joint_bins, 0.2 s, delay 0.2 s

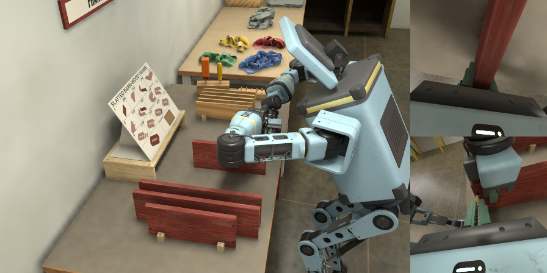R joints 113 29 -99 118 110 -26 -37, 350 91 120, -24 83 -50, 96 28 0, 6. L joints 123 43 -100 132 -93 83 105, 373 152 78, 0 0 -100, 29 -96 0, 19. Torso joints 366. Base. Camera -166 1460 1117, 43 -72 -55, -87 -49 -3

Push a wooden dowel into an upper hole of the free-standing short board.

128 127 128 127 127 129 129 1 128 128 128 128 128 128 128 0 128 128 128 128
